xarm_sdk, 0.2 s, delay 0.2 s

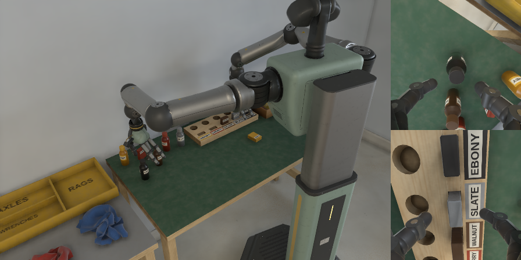R 564 46 82, 0 1 -100, -97 -24 0, 65, tips 0 -43 145, 23 102 129, 0 40 147, -23 100 131. L 342 629 136, 0 1 -100, 78 62 0, 51, tips 0 35 145, 23 -101 131, 0 -33 147, -23 -103 129. Base. Camera -879 807 1083, 78 -28 -57, -37 -93 -6
right.set_servo_cartesian([563.6, 46.4, 81.9, -179.8, 0.5, -76.2])
right.set_gripper_position(439)
right.move_thumb(0.0, -42.6, 144.5)
right.move_index(23.0, 102.2, 129.1)
right.move_middle(0.0, 40.3, 146.7)
right.move_ring(-23.0, 100.3, 131.3)
left.set_servo_cartesian([341.7, 629.0, 136.2, 179.8, -0.4, 128.6])
left.set_gripper_position(343)
left.move_thumb(0.0, 35.2, 144.8)
left.move_index(23.0, -100.5, 131.1)
left.move_middle(0.0, -33.4, 146.6)
left.move_ring(-23.0, -103.0, 128.7)
base.move(0.0, 0.0, 0.0)

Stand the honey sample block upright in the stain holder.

right.set_servo_cartesian([535.3, 42.4, 113.5, -177.2, 1.5, -85.6])
right.set_gripper_position(442)
right.move_thumb(0.0, -42.3, 144.5)
right.move_index(23.0, 101.9, 129.4)
right.move_middle(0.0, 40.7, 146.7)
right.move_ring(-23.0, 103.3, 128.3)
left.set_servo_cartesian([341.5, 629.0, 136.3, 179.8, -0.4, 128.6])
left.set_gripper_position(345)
left.move_thumb(0.0, 35.0, 145.5)
left.move_index(23.0, -103.0, 128.4)
left.move_middle(0.0, -33.2, 146.7)
left.move_ring(-23.0, -103.2, 128.5)
